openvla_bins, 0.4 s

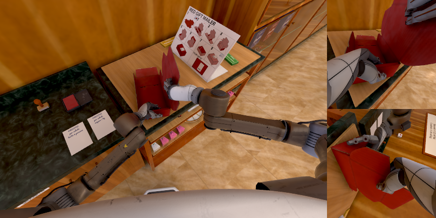R 43 -111 683, -17 -58 80, -98 17 -9, 0, tips 17 42 134, 25 58 135, 6 57 135, -11 60 131. L -19 29 780, 68 30 67, 19 81 -56, 9, tips 18 -46 134, 25 -67 136, 6 -74 135, -11 -69 131. Base. Head -6 56. Camera 713, 0 -56 -83

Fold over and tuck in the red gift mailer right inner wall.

128 128 128 128 128 128 1 128 128 128 128 128 128 128 128 128 128 128 128 128 130 131 129 133 124 0 129 128 127 128 128 128 128 128 128 128 128 128 128 128 128 128 128
